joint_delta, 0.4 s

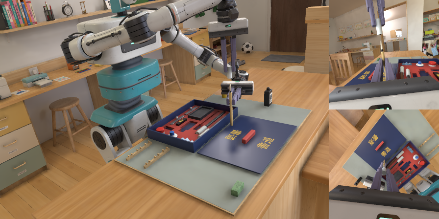R joints 102 -10 -82 47 -85 103 113, 518 67 256, 0 0 -100, -82 -57 0, 16. L joints 26 44 -44 87 148 -44 -101, 516 75 122, 32 -95 0, -95 -32 0, 9. Torso joints 356. Base. Camera 1000 -792 554, -64 66 -41, 75 65 -14

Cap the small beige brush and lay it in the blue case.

R495500497499497495498484 L484484527493470487514491 B500500500
